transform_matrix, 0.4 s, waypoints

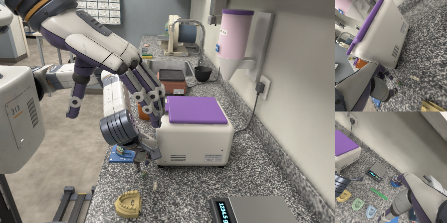R 475 -364 374, 0 0 -100, 100 0 0, 96, tips 15 -12 123, 21 106 124, 4 106 125, -13 107 122, -28 104 102. L 505 -107 52, -14 11 -98, -63 -78 0, 14, tips 15 -27 124, 16 -67 126, 6 -44 74, -10 -41 66, -21 -39 59. Camera 527 -660 529, 7 89 -46, 100 -6 5
right matrix: 0.000 1.000 -0.001 0.475 1.000 0.000 0.000 -0.364 0.000 -0.001 -1.000 0.374; gripper: 0.096; thumb: 0.015 -0.012 0.123; index: 0.021 0.106 0.124; middle: 0.004 0.106 0.125; ring: -0.013 0.107 0.122; little: -0.028 0.104 0.102
left matrix: 0.767 -0.626 -0.139 0.505 -0.617 -0.780 0.106 -0.107 -0.175 0.004 -0.985 0.052; gripper: 0.014; thumb: 0.015 -0.027 0.124; index: 0.016 -0.067 0.126; middle: 0.006 -0.044 0.074; ring: -0.010 -0.041 0.066; little: -0.021 -0.039 0.059

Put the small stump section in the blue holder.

right matrix: -0.001 1.000 0.000 0.474 1.000 0.001 0.000 -0.364 0.000 0.000 -1.000 0.375
left matrix: 0.775 -0.618 -0.135 0.513 -0.608 -0.786 0.109 -0.108 -0.173 -0.003 -0.985 0.051; index: 0.015 -0.067 0.126; ring: -0.010 -0.041 0.067
